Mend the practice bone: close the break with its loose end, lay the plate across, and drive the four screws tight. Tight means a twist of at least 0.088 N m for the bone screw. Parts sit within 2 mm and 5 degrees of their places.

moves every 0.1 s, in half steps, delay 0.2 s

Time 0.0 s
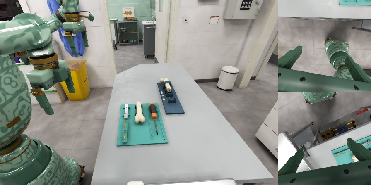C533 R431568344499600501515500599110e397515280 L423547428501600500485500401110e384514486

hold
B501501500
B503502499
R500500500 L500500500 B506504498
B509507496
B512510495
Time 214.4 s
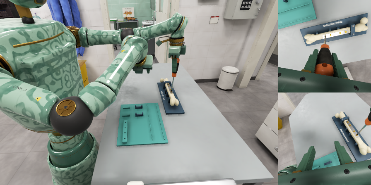C533 R501570407512570570599500484050e458554310 L544575415506600498558498581033e483539456

L499500501500496500500
hold
hold
hold
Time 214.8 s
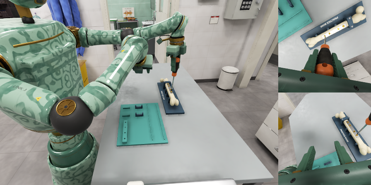C533 R501569407512570570599500484050e458554310 L544575415506600498564498577033e483540456

hold
L500500500503502497500
L500504500504510496500
L499504499503536497500
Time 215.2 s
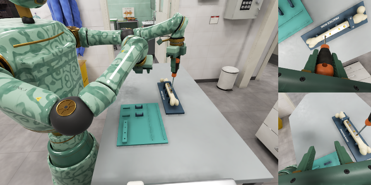C533 R501569407512571570599500484050e458554310 L544575414506600499564497577033e483540456

L499504499503556497500
L500504500503544497500
hold
hold
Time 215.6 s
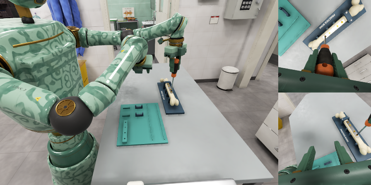C533 R501569407512570570599500484050e458554310 L543575414505600498583497556033e483541455

hold
L500494500501496496500
L496482499501490496500
L496464499500492497500
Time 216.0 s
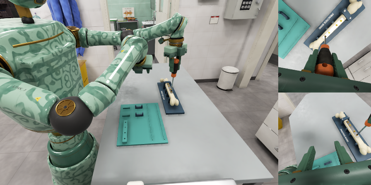C533 R501570407512570570599500484050e458554310 L543575414506600498583496556033e483541456

L494452500500492500500
L487450502500478506500
L479456505500460508500
L468472508500440511500
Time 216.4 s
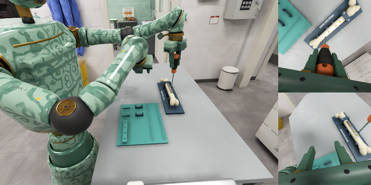C533 R501569407512570570599500484050e458554310 L542567414505600499577496564033e483535456

L458486510500426514500
L454494511501418517500
L455496510499416518500
L454500508498416520500
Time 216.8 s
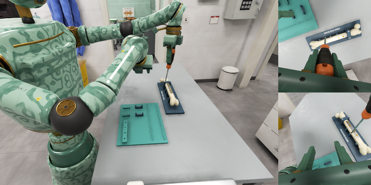C533 R501570407512570570599500484050e458554310 L534563416496600500536501593033e482529461

L449504507496416521500
L448508506492418523500
L448512506487418526500
L446516504482420527500
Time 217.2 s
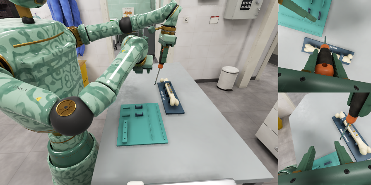C533 R501570407512570570599500484050e458554310 L524564418484598491474505597033e480525471

L446522504478422526500
L445526503475422526500
L445528503471424528500
L448530503467428526500
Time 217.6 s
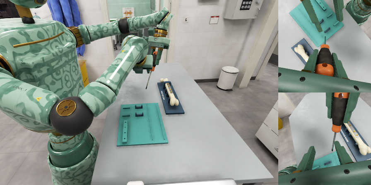C533 R501570407512570570599500484050e458554310 L513568419479591465424507565033e473530489

L453530503468436522500
L465522502476452516500
L477514501483468512500
L490506499492484506500
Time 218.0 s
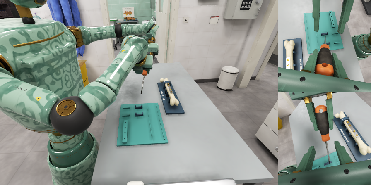C533 R501569407512571570599500484050e458554310 L504574420487578439403502523033e461539506

L497502500
hold
hold
R498506517493500502500 L497498500499500499500
R498516534484500502500
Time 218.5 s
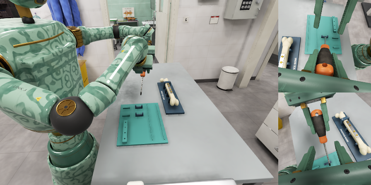C533 R501570407512571570599500484050e458554310 L503575420489575435401500516033e458540509

R501524542484500502500
R501528542487500502500
R501532534
R502530527
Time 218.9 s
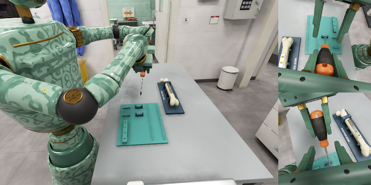C533 R501574414510577563599500484050e461551320 L503575420490575435401500516033e458540509

R500518514
L500498500
hold
R500498500500500500460
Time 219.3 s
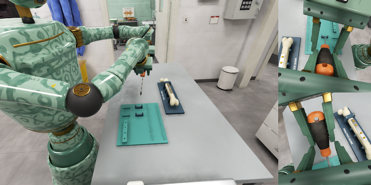C533 R502579419510578562599500484050e461552323 L503575420490575435401500516033e458540509

R500498500500500500460
R500498500500500500460
R499498499500500500490
R499498499500500500490
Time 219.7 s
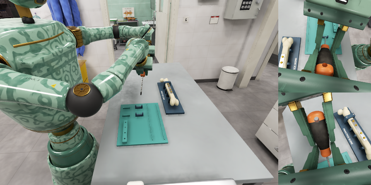C533 R502579419510578562599500484027e461552323 L503575420490575435401500516033e458540509

R497500500500500500490
hold
hold
R499498499
hold
hold
L500500500500500500517
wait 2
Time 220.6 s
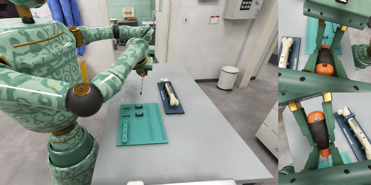C533 R502579419510578562599500484026e461552323 L503575420490575435401500516049e458540509

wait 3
L500486511e495488506
L502470524
L503454538
R499500499499500499500 L506446547
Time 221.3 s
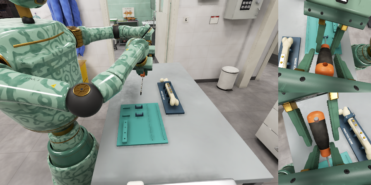C533 R502579419510578562599500484026e461552323 L503574421490575435401500516050e457538510

R504514484492498500500 L507442551
R509528467483494501500 L506444549
R516540451476492502500 L504454537
R518550443469492501500 L504468525
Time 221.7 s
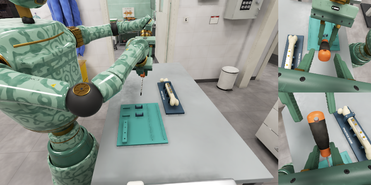C533 R502581417509581559599500485026e462551323 L505562431490575434401500516050e454534513

R519552439466492501500 L500484511
R521552437466490501500 L499494504
R521552437468490502500
R519552436466490501500
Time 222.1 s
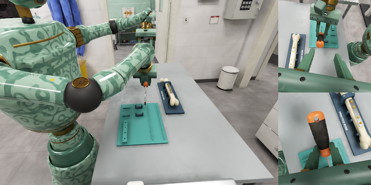C533 R506592405505592540600498492026e462547323 L506557436490575435401500516050e453533513

R518550437466490501500
R519548439466492501500
R519550441469492501500
R517550450475492501500
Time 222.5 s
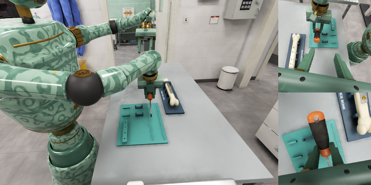C533 R511603391501599517600499500026e463544327 L506557436490575435401500516050e453533513

R510546469483496501500
R502538486492498500500
R500520497
R500504500
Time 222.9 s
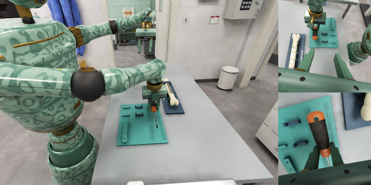C533 R514614382500600501600500504026e463547332 L506557436490575435401500516050e453533513

hold
hold
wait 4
R500508500
R501518501
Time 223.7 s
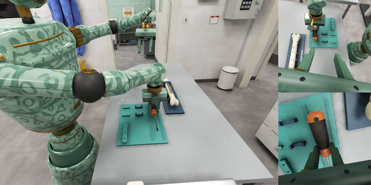C533 R514616382500600500600500505026e463547332 L506557436490575435401500516050e453533513

R501520501499500499500
R503516500
R500508500
hold
